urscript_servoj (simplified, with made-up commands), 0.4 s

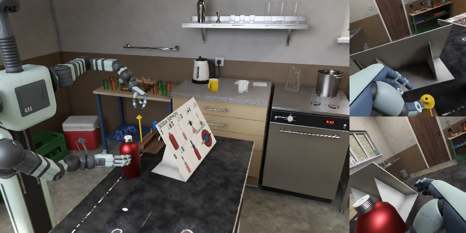R joints 75 19 44 101 -49 28 -28, 451 107 165, 1 97 -23, 100 -1 0, 81, tips 13 -29 92, 18 108 92, 3 108 93, -11 109 90. L joints 90 115 89 116 44 -14 -59, 363 442 252, 12 -51 -85, -97 -24 1, 16, tips 13 -19 104, 13 -59 106, 5 -36 62, -8 -34 56. Torso joints 842. Base. Camera 1128 -721 788, -39 83 -40, 91 42 -2
right: servoj([1.3054, 0.3259, 0.7660, 1.7543, -0.8522, 0.4895, -0.4857])
right: rq_move(0)
right: set_thumb([0.013, -0.029, 0.092])
right: set_index([0.018, 0.108, 0.092])
right: set_middle([0.003, 0.108, 0.093])
right: set_ring([-0.011, 0.109, 0.090])
left: servoj([1.5751, 2.0104, 1.5495, 2.0221, 0.7728, -0.2526, -1.0311])
left: rq_move(205)
left: set_thumb([0.013, -0.019, 0.104])
left: set_index([0.013, -0.059, 0.106])
left: set_middle([0.005, -0.036, 0.062])
left: set_ring([-0.008, -0.034, 0.056])
set_torso([0.842])
set_base([0.000, 0.000, 0.0000])

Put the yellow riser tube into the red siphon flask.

right: servoj([1.2749, 0.2880, 0.7753, 1.6967, -0.8507, 0.4728, -0.4643])
right: set_middle([0.003, 0.109, 0.093])
left: servoj([1.5760, 2.0113, 1.5472, 2.0250, 0.7692, -0.2487, -1.0314])
left: set_thumb([0.013, -0.019, 0.105])
left: set_index([0.013, -0.060, 0.105])
left: set_middle([0.005, -0.036, 0.063])
